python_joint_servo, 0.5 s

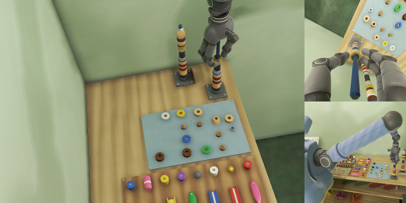R joints 1 123 -16 109 -65 25 80, 513 -731 201, -1 0 -100, 87 49 -1, 32, tips 0 -28 176, 15 26 178, -15 26 178. Torso joints 569. Base. Camera 696 201 1220, 5 -60 -80, -99 6 -11
arm.servo_j([0.017, 2.139, -0.280, 1.911, -1.142, 0.444, 1.404])
arm.gripper.move(0.032)
arm.move_thumb(0.000, -0.028, 0.176)
arm.move_index(0.015, 0.026, 0.178)
arm.move_middle(-0.015, 0.026, 0.178)
torso.move(0.569)
base.move(0.000, 0.000, 0.000)

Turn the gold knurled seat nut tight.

arm.servo_j([-0.029, 2.231, -0.342, 1.920, -0.995, 0.488, 0.459])
arm.move_index(0.015, 0.027, 0.178)
arm.move_middle(-0.015, 0.027, 0.178)
